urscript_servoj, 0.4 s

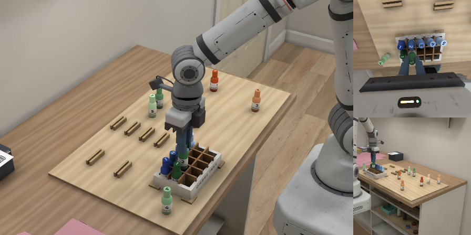R joints -37 11 119 0 50 35, 396 257 126, 0 0 -100, 5 -100 0, 16. Torso joints 405. Camera -103 1093 894, 43 -69 -58, -84 -55 3
servoj([-0.6528, 0.1993, 2.0752, 0.0041, 0.8664, 0.6031])
rq_move(218)
set_torso([0.405])

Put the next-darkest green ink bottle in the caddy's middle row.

servoj([-0.6535, 0.2361, 2.1065, 0.0044, 0.7986, 0.6032])
rq_move(255)
